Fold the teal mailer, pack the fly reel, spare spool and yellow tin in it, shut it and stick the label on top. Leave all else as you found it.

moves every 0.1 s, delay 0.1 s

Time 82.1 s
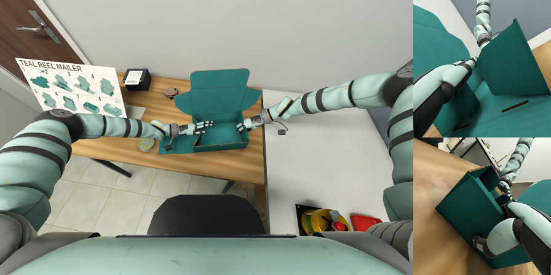C560 R543640336482598508402483492004t513534600i518550603m503552603e597544299 L494643333564577496427559467024t543414565i522379581m502374588e407573299 E500553

R504504499500500498500t502513495i499484494m501491497 Lt502500498
R505505500500500500500t502513495 Lt503500498m501499499
R506505500500500501500 Lt503500498
R508505500500500501500 Lm500499499
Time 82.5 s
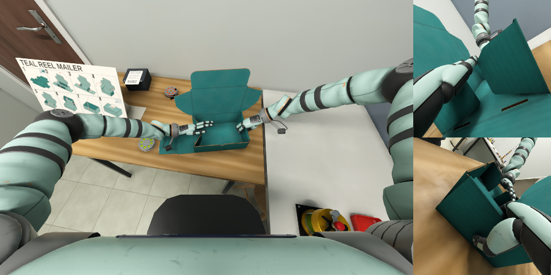C560 R544640337486599508401486493003t513535601i518551604m504551604e596542300 L494644333564577496427559467024t544413563i522379581m504372586e408573299 E500553

R507505499500500501500 Lt502500499
R506505499500500501500 Lt499499500
R505505499500500502500m500490496 Lt500499500
Lt502501501m500500501
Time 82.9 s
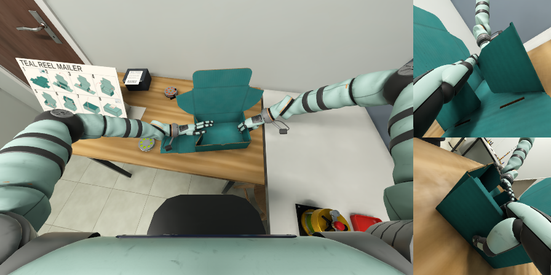C560 R545640337484598508401484493003t513535601i518550604m504551604e598543299 L494644333564577496427559467025t546413562i522379581m504371586e408573299 E500553

L501499500t501500501
Lm500500501
Rt502512495m500490494
Lt501500500m499502502
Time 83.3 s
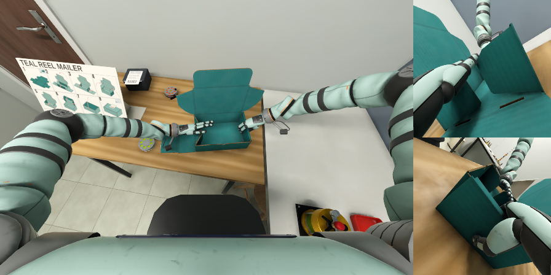C560 R546640337482598508402483493003t513535601i518550604m504551604e598544299 L494643334564577496427560467025t547413562i522379581m504371586e408573299 E500553

Lt499500500m499503503
hold
Lm499500499
R502506500t501509497i499485494 Lt500500501m499499498
R500508501t501507498i499486495 L501502500m499498497
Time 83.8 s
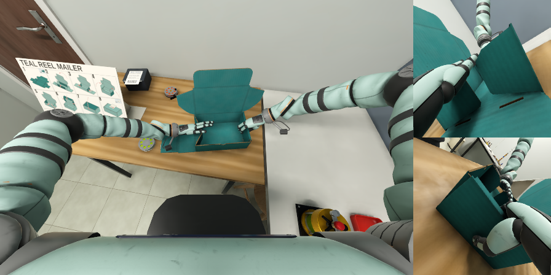C560 R546640337482598508402483493003t513535601i518550604m503551603e598544299 L494644334564577496427560467024t547413562i522379581m504373588e408573299 E500553

R499510501t502512495i500488496m501495499 L501503500t501500500
R500512501i500490496m501496500 L501503500m500500499
R501512501t502513495i500492497m501497501 L501503500
R500511500i499491496 Lm501500500
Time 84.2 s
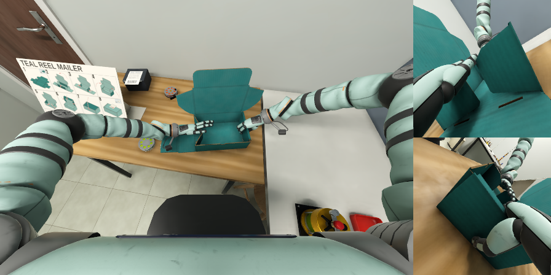C560 R545641338482598508402483493004t513533602i518549604m503550603e597545300 L494644334564577496427560467024t546412562i522379581m503371585e408574300 E500553

R500512500t502511496m500495499 Lt502502501
hold
R500512500i500491497 L500502500t503502502m500501502
Lt501501502m499502503
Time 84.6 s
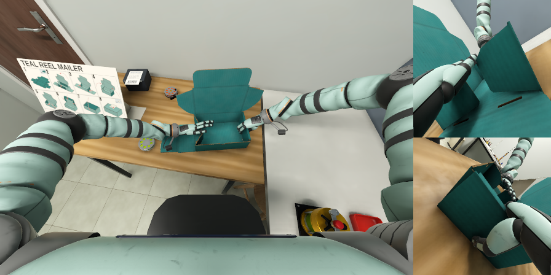C560 R545642338483598508402483493004t513533602i517549604m503550604e597546300 L494644334564577496427559467024t545412562i522379581m504370584e408574300 E500553

Lm499502504
R500512500 Lt501501501m499501502
Lt502502501
Rt501509497i499492497m500496498 L500503501m499502503
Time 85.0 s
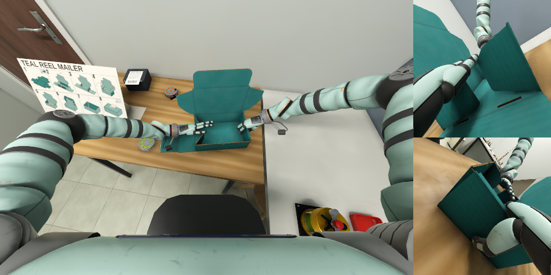C560 R545642338483598508402483493004t513533602i518549604m503550604e597546301 L494644334564577496427560467025t546413563i522379581m504370585e408574300 E500553

R500513500t501508497m500497498 L500504501m499504504
Ri500493498m500497499 L500506501t501501500m498500499
Rt501507498 Lt502501500
R500513500500499500500i500494498 L500505501
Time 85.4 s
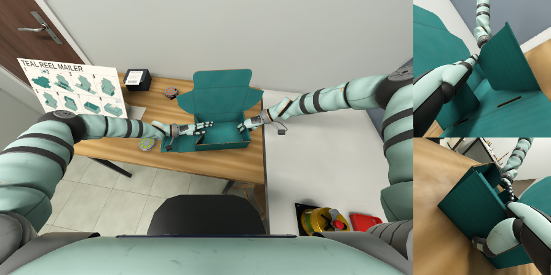C560 R545642338482598508402483493004t513533602i517549604m503550604e597546301 L494645335564577497427560467025t546413563i522379581m504372587e408575300 E500553

Lm498500500
Rm501498499
Lt502500500
Rt502507498
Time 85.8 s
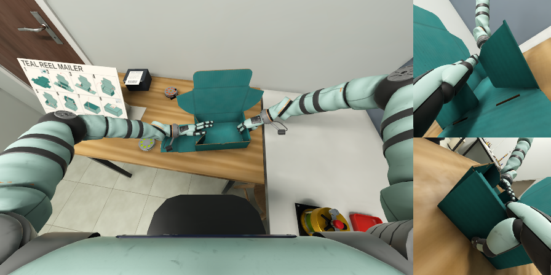C560 R545642338482598508402482493005t512532602i517549604m503550604e597547301 L494645334564577497427560468026t547413563i522379581m504370583e408575300 E500553

Lt501500500
hold
R501513500500500499500t502512496i500492497m500496499 L500503501
R501512500500500497500t503519492i500487495m500494498 L500499501499500500500t499500500m498502503
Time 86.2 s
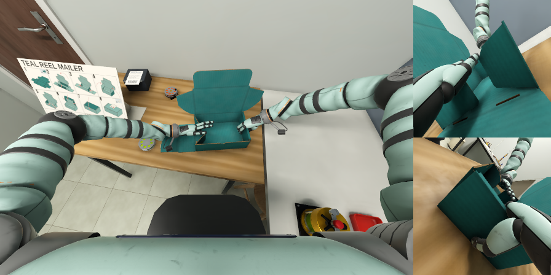C560 R545642338482598508402482493005t513532602i517549604m504550604e597547301 L494645334564577497427560468026t548413562i522379581m504369583e408575300 E500553

R501512500501500495500t503519491 L499493501500500500500
Rt503520491i499485494m500492497 L498482501m499502504
R501512500 L494472500m500501502
L486465499m501500500
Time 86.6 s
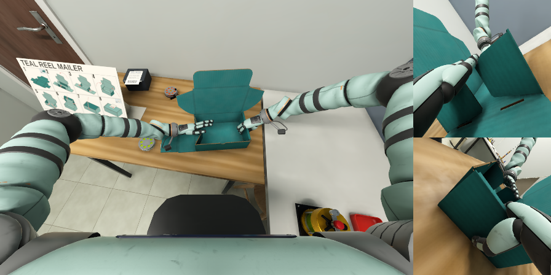C560 R545642338485599508401486493003t513534602i519549604m504550604e596545301 L493641334564577498427560468025t547413562i522379581m502371586e406572299 E500553

L477462498m501498497
L469466498m501498497
L469474498m501500499
L483486499
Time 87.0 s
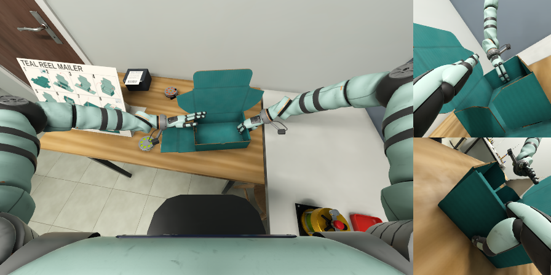C560 R545642338485599508401486493003t513534602i518549604m504550605e596545301 L483626333564577498427560468026t547413562i522379581m503370585e395559297 E500553

hold
L501500501
hold
hold
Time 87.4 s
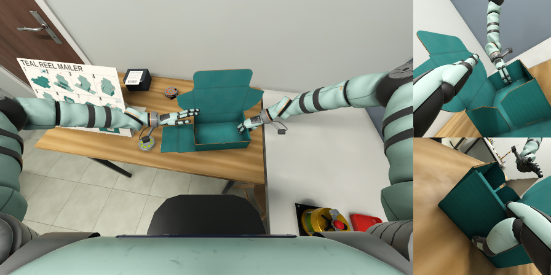C560 R545642338485599508401486493003t513533602i518549604m504550605e596545301 L479623333564577497427560468025t547413562i522379581m504371585e392555295 E500553

hold
L501499502
L502499502
hold
hold
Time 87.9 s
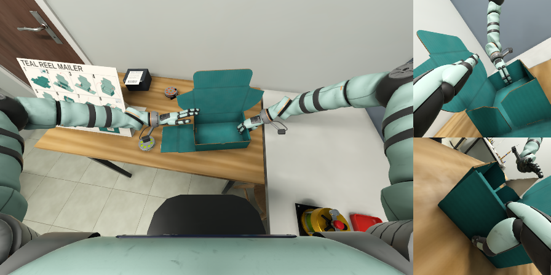C560 R545642338485599508401486493003t513533602i518549604m504550605e596545301 L479622333564577497427560468025t547413562i522379581m504371585e393555295 E500553

hold
Lt504503502i499502503m500502503
Lt517520513i496510511m499527518
Lt516545528i493521518m499565516
Lt495568538i492528519m501586486
Lt457579531i494523513m502566461
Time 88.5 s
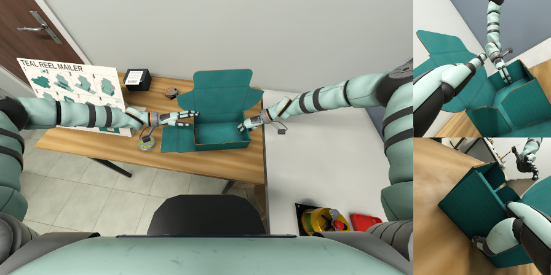C560 R545642338485599508401486493003t513533602i518549604m504550605e596545301 L479622333564577497427560468023t561428573i519388590m503397603e393555295 E500553

Lt455559517i497514507
Lt465534504m501507480
Lt485516497m501501493
hold
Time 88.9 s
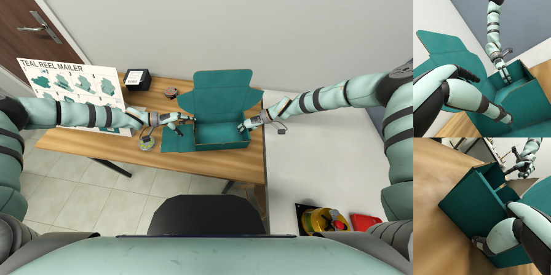C560 R545642338485599508401486493003t513533602i518549604m504550605e596545301 L479622333564577497427560468054t522503605i513410603m505463565e393555295 E500553

L496499502502500503500t495496499i500510499
L489498506505501508500t496490497i500511497
L483499509506503511500t497485491i500513492e501479503
L479501510507504512500t498486487i500512487e502478503
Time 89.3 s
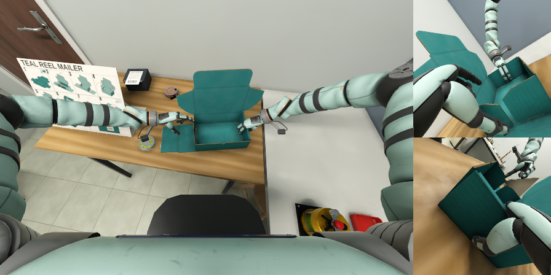C560 R545642338485599508401486493003t513533602i518549604m504550605e596545301 L477622334560580500423557470050t515504604i513420604m506463562e392552295 E500553

L478504511509504514500t499489489i500511490
L475508512510504516500t500496498i500501500
L474511512509504516500t500494499i501506498m500500499
L474513512509504515500t500497499i500502499m499500500
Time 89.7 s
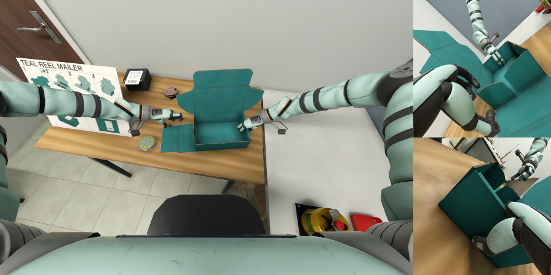C560 R545642338485599508401486493003t513533602i518549604m504550605e596545301 L466625339542590509412543482029t513489592i513432593m506463562e393544296 E500553

L476515511508504514500t500498498i500502497
L478516510508503513500t500501499i500500499m500500501
L482515509507503511500t500500499
L486515507505502509500t500500499
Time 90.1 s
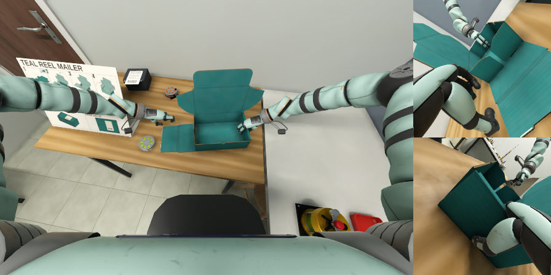C560 R545642338485599508401486493003t513533602i518549604m504550605e596545301 L454631344524595519404526492026t513487591i513434592m505463562e394542297 E500553

L490514505504501507500
L493513504503501506500
L495512503502501504500
L496511502
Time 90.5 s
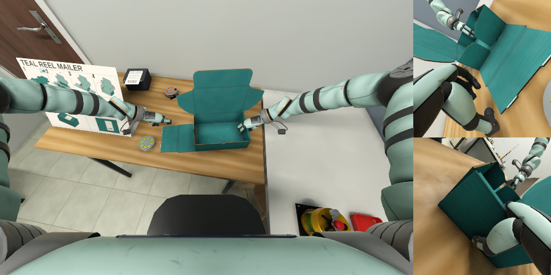C560 R545642338485599508401486493003t513533602i518549604m504550605e596545301 L449638347514596525401515496025t513487590i513435591m505463563e395544297 E500553

L499508501501500501500
L500504501
hold
hold
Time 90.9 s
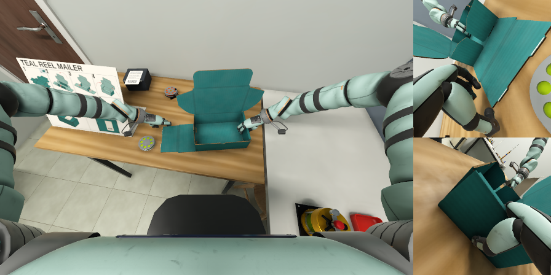C560 R545642338485599508401486493003t513533602i518549604m504550605e596545301 L447642347512596527401513497025t513487590i513435591m505463563e395547298 E500553

L501506501503501499500
L501512501506501499500
L503511501505500499500
L505507501
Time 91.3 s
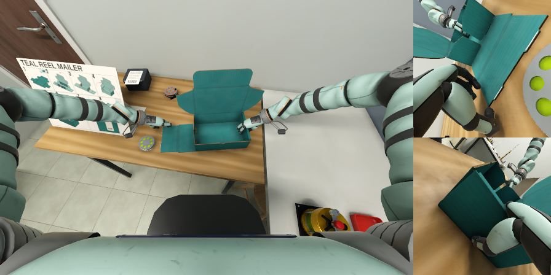C560 R545642338485599508401486493003t513533602i518549604m504550605e596545301 L447645348513594531401514499025t513487590i513435591m505463563e394551296 E500553

L509504501
L512503502
L513502502
L512502502t502500501
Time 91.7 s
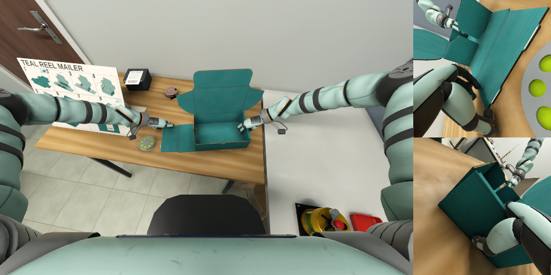C560 R545642338485599508401486493003t513533602i518549604m504550605e596545301 L450646348513593533401514499025t512487590i513435591m505463563e395553297 E500553

L508500501
L506498501t503499500
L506492501t503498500
L506486501t502497499
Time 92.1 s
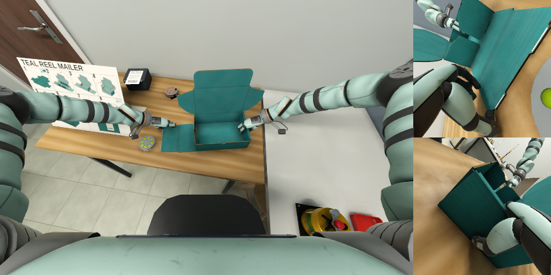C560 R546642338485599508401486493003t513533602i518549604m504550605e597545301 L453645348513593533401514498028t513489591i513435591m505463563e396553298 E500553

L509480500t501495498
L513476500
L518477501t501494497
L519480501t502493497
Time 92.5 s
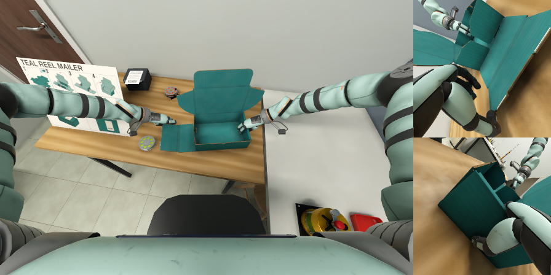C560 R546642338485599508401486493003t513533602i518549604m504550605e597545301 L454638348513593533401515498029t514490592i513435591m505463563e395546297 E500553

L507486500t501492497
L491496499
L480516500t500498499
L479532499t499502501
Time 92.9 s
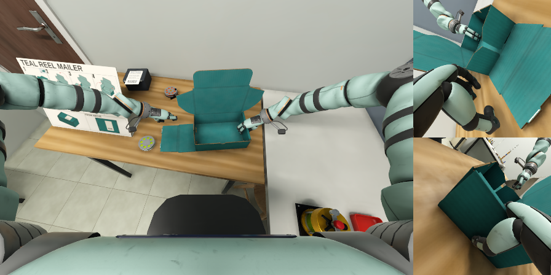C560 R545642338485599508401486493003t513534602i518549604m504550605e596545301 L455632348513593533401515499022t514484589i513435591m505463563e394541297 E500553

L488531499t499503502
L500521500
L510510501
L515502502t500501500
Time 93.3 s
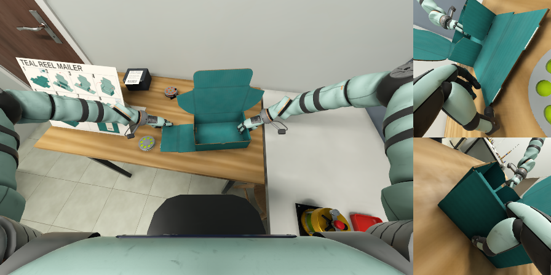C560 R545642338485599508401486493003t513533602i518549604m504550605e597545301 L450644348514593533401515499024t514486590i513435591m505463563e394552296 E500553

L516497502
L518492500498500500500
L519483494491501496500
L520473487485502493500t500494498
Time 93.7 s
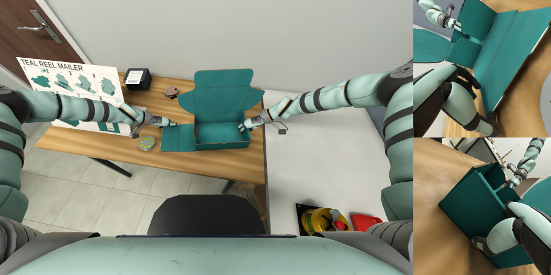C560 R546642338486599508401486493003t513533602i518549604m504549605e597545301 L454644348513594532401514498030t513492592i513435591m505463563e397551298 E500553

L525464483488501495500t502491497e508467505
L531458482t503491496e506462501
L537459481t505491497e505468499
L539461483t504495498e508472500
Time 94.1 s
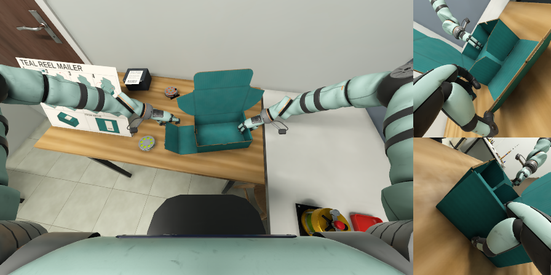C560 R546642338485599508401486493003t513532602i518548604m504549604e596545300 L463629341519596519402520497026t512487590i513435591m505463563e399537299 E500553

L544468489
L548475496
L550484501t501501500
L549492502
